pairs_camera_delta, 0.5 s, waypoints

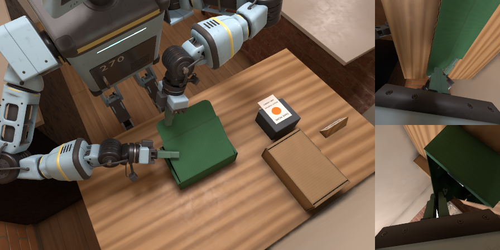R -42 99 808, 97 5 25, -25 -3 97, 7. L -63 -12 770, -18 74 65, 47 64 -61, 0. Base. Camera 1668, -6 -47 -88

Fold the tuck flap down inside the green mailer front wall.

R: position x=+0 y=+1 z=+3 rotation rx=+0.4 ry=-0.6 rz=+0.3 grip=-3 | L: position x=-7 y=+8 z=+53 rotation rx=+0.0 ry=-0.2 rz=+0.2 | base forward=+0 left=+0 turn_left=+0.0
